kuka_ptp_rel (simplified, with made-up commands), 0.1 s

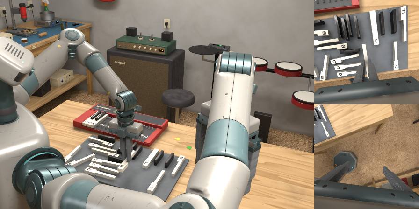R joints 165 72 -128 110 -58 115 -142, 387 -481 1272, 0 0 -100, 0 -100 0, 128. L joints 113 25 -124 118 -81 59 113, 511 100 944, 0 -1 -100, 47 -88 1, 11. Torso joints 710. Base. Camera -162 -900 1776, 57 69 -44, 78 -63 2

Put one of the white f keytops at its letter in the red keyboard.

R: PTP_REL {A1 0.03, A2 0.01, A3 0.01, A4 -0.05, A5 0.00, A6 0.05, A7 -0.04}
L: PTP_REL {A1 0.46, A2 2.71, A3 -0.89, A4 -0.46, A5 0.12, A6 0.54, A7 -3.24}
L: GRIP(0.0)
